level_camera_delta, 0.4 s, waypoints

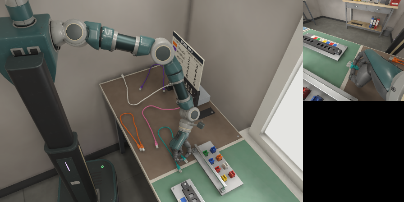R 151 1046 605, 30 85 -43, -85 3 -53, 2, tips 18 35 105, 19 59 107, 6 46 62, -10 43 55, -22 43 50. Base. Camera 1908, 0 73 68, 100 0 0

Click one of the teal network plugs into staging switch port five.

R461439556487490491498t501509496i501490495m500500500r500499500l501500500 B500500500
